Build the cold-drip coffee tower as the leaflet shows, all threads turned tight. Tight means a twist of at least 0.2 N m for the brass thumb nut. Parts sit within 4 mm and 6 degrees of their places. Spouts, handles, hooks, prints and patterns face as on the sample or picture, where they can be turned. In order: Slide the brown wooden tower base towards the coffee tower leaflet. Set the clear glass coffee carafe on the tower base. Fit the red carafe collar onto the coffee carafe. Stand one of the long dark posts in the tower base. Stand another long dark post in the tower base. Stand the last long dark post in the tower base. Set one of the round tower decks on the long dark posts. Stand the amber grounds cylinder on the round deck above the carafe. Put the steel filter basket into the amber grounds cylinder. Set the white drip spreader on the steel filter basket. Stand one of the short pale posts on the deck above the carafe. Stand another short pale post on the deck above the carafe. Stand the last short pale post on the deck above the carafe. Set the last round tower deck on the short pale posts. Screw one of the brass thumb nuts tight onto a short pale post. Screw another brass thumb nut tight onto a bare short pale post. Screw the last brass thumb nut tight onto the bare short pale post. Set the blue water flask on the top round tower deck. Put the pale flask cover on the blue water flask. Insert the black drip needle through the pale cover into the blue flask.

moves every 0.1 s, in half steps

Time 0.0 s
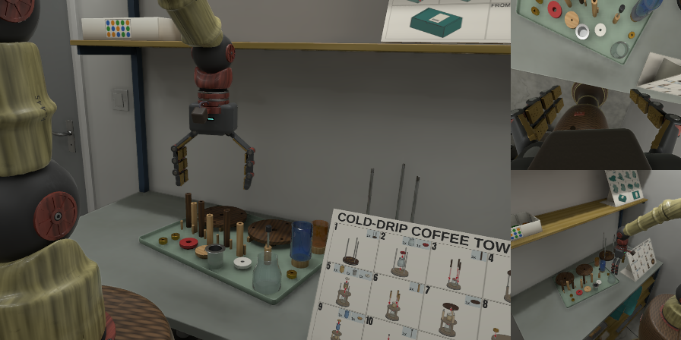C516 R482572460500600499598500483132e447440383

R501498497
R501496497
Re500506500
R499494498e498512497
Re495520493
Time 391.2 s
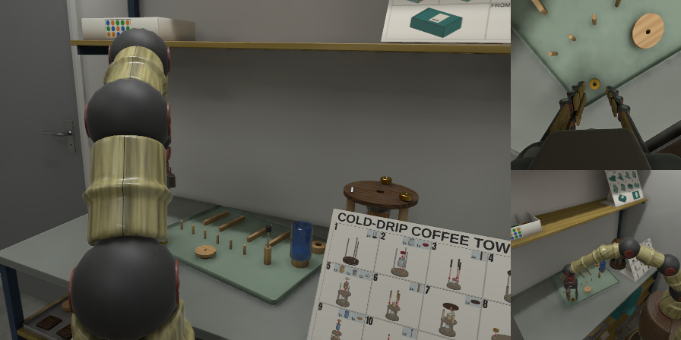C516 R433631532500600500536500407044e451504443

hold
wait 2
R503496498
R507494495
Re500504514
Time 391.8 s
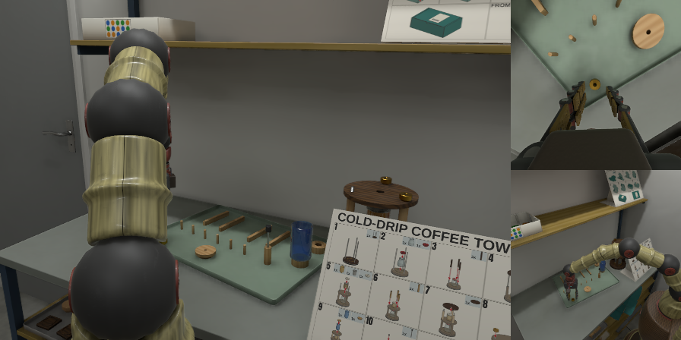C516 R434631532500600500536500407044e451504443

R503496498
hold
hold
hold
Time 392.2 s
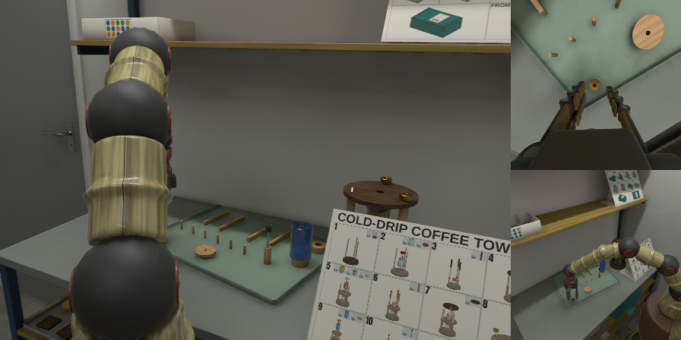C516 R434631532500600500536500407044e451504444

hold
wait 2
R506506501
R508516504
R507528503
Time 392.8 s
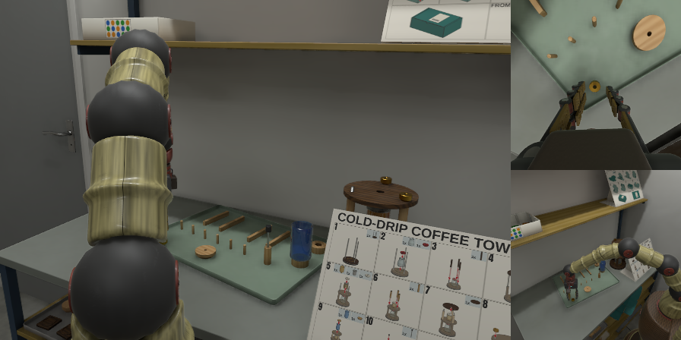C516 R435633533500600500536500407044e452505445

R503530501
R502526496
R501514497500500500500
R501504497
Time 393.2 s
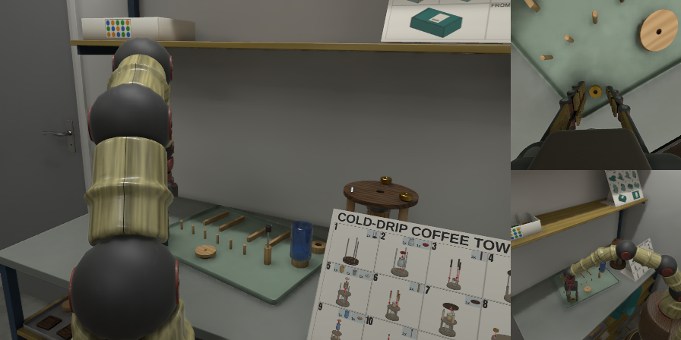C516 R435639533500600500536500407044e451508447

hold
hold
hold
R503496498500500500474
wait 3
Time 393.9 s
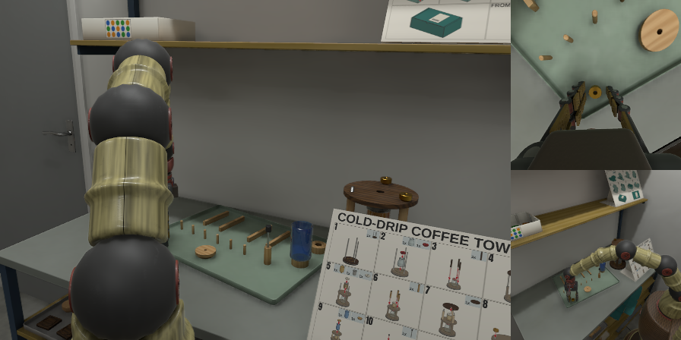C516 R435639533500600500536500407044e451509447

hold
hold
hold
hold
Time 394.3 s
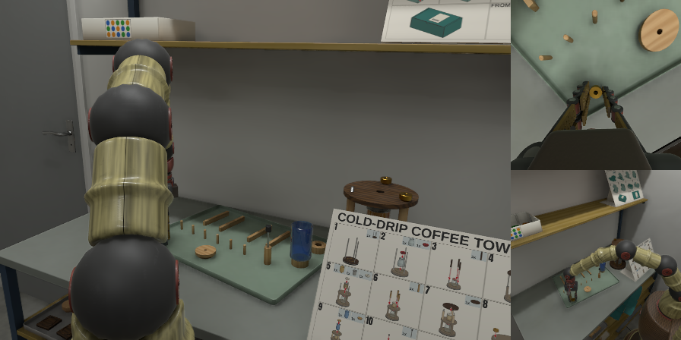C516 R435639533500600500536500407027e451509447

hold
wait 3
R501482497
R502464496
R508434494500498500500
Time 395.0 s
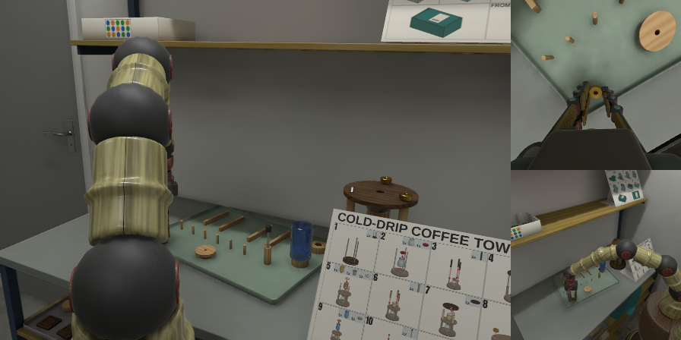C516 R435637533500600500536500407026e451507446

R520416491500494500500
R542406483500484500500
R564412473500474500500
R580424465499466498500
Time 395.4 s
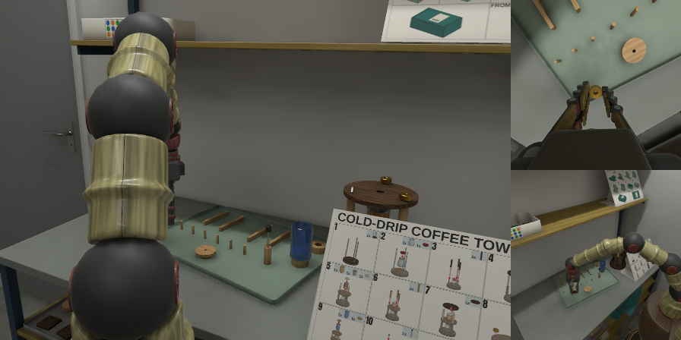C516 R443619530500600501546501411026e456496438

R589436461499462498500
R594444457501460497500
R596448456501460497500
R595448452501460497500
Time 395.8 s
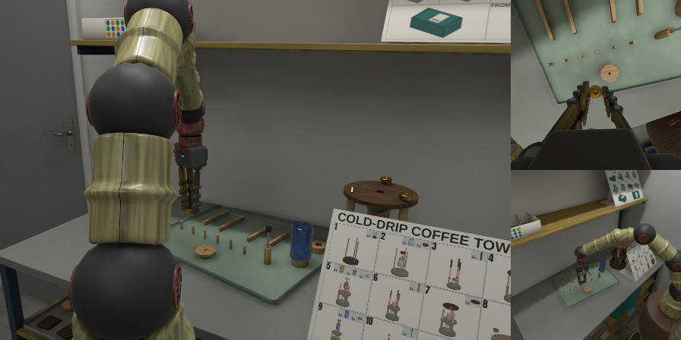C516 R462607522500600502569501428026e465486428

R594446450499460498500
R593446448499460498500
R591446449499460498500
R590444448501460497500
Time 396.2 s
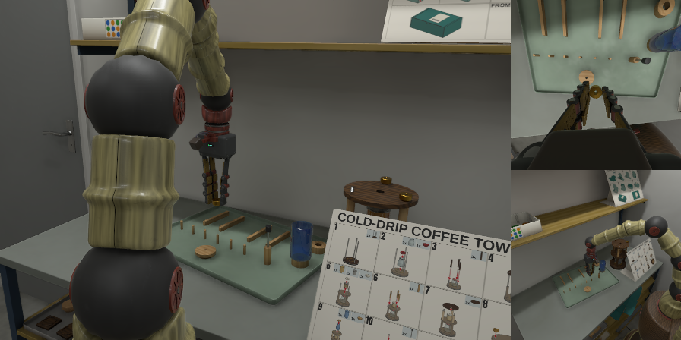C516 R481597512500600502587501450026e472478416

R590444448501460497500
R592444447499460498500
R593446448498460497500
R594446450498462497500
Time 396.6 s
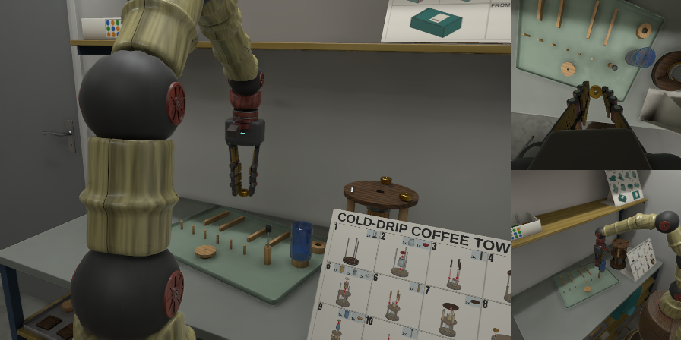C516 R499586502500600502597500477026e478473405

R595448452499462498500
R596450453499460498500
R599454454499460498500
R602456457499460498500
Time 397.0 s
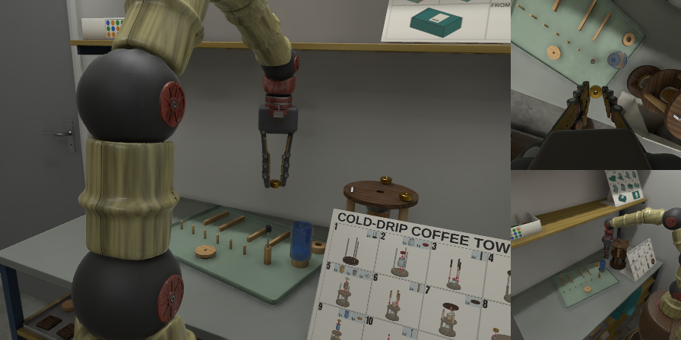C516 R519576492500600502600500505026e483470398

R603458459498460497500
R605462462498460497500
R603466463498462497500
R602470464499468498500
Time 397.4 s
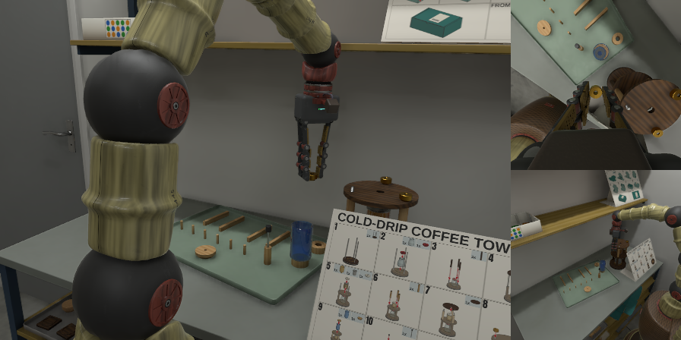C516 R541568485500600501594500533026e489469396

R594474467499474498500
R580480475499482498500
R561488480499490496500
R540498487
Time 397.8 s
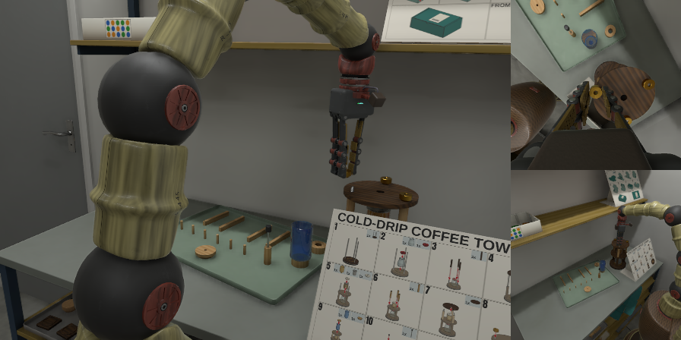C516 R558565479500600501589500546026e496471396

R522502493
R507502495500500500500
hold
hold
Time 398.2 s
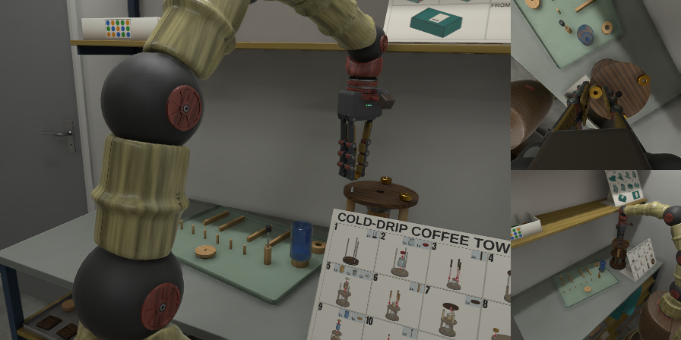C516 R561566478500600501589500546026e497471397

hold
hold
R496496498
R493496500
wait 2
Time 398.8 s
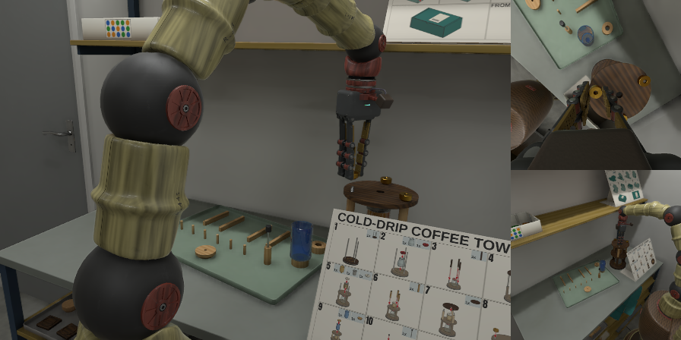C516 R561566479500600501589499546026e497471397

R498496497
hold
hold
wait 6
R498506497
